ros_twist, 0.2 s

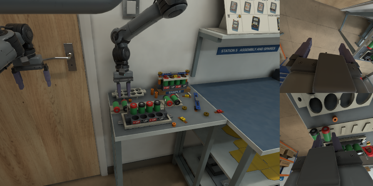R 415 -236 66, -25 2 -97, -5 -100 0, 37. L 420 147 174, 0 0 -100, 0 -100 0, 94. Base. Camera -325 -77 507, 83 -27 -49, -30 -95 2

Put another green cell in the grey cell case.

right_twist: {linear: {x: 0.005, y: 0.007, z: -0.020}, angular: {x: -0.01, y: 0.10, z: -0.04}}
right_gripper: {position: 0.037}
left_twist: {linear: {x: 0.000, y: 0.000, z: 0.000}, angular: {x: 0.00, y: 0.00, z: 0.00}}
left_gripper: {position: 0.094}
cmd_vel: {linear: {x: 0.000, y: 0.000}, angular: {z: 0.00}}
